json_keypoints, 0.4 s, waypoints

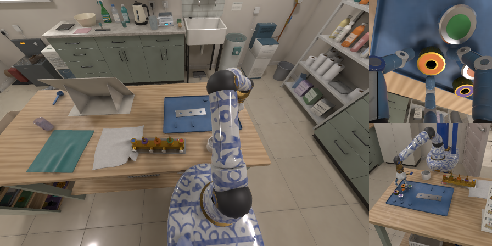R 538 -200 906, 0 0 -100, 100 -3 0, 57, tips 0 -36 146, 32 18 146, -32 18 147. Base. Head -4 54. Camera 13 146 1588, 59 -4 -81, -7 -100 0
{"arm": {"points": [538.9, -200.2, 1025.5, 500.0, -198.4, 905.6, 577.0, -200.9, 905.4], "thumb": [0.0, -36.4, 146.5], "index": [31.8, 18.4, 146.1], "middle": [-31.8, 17.9, 146.6]}, "base": [0.0, 0.0, 0.000], "head": [-0.070, 0.943]}

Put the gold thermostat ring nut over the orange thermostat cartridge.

{"arm": {"points": [538.8, -200.1, 1021.3, 499.9, -198.3, 901.4, 577.2, -200.9, 901.3], "thumb": [0.0, -36.5, 146.0], "index": [31.9, 18.4, 146.1], "middle": [-32.0, 18.4, 147.1]}}
